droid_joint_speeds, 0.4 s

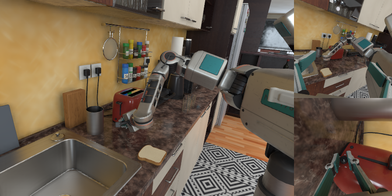R joints 108 38 -141 102 -162 117 0, 572 -522 40, 22 -84 -50, 39 -40 83, 23. L joints 46 37 8 143 -95 84 -13, 322 125 434, 16 -98 -7, -99 -16 5, 144. Torso joints 316. Camera 711 387 518, -27 -91 -33, -96 26 7

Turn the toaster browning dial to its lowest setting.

[0.05, 0.19, 0.25, -0.24, 0.59, -0.26, -0.64, 0.87, 0.00, 0.00, 0.00, 0.00, 0.00, 0.00, 0.00, 0.00, 0.000]
